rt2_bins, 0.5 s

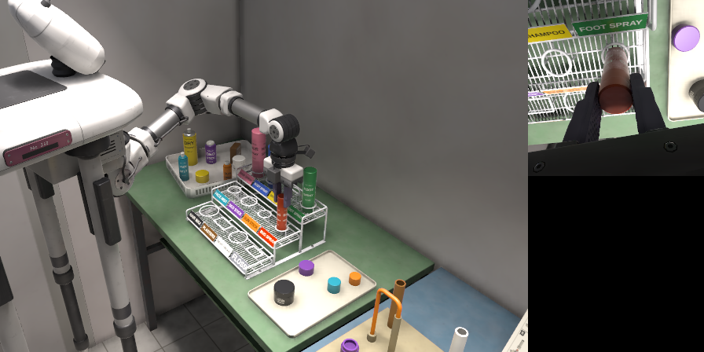R 558 -348 179, 0 -1 -100, -12 -99 1, 28. Base. Camera -381 -1081 958, 66 56 -51, 65 -76 1

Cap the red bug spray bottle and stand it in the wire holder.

0 128 128 116 128 128 128 160 128 128 128
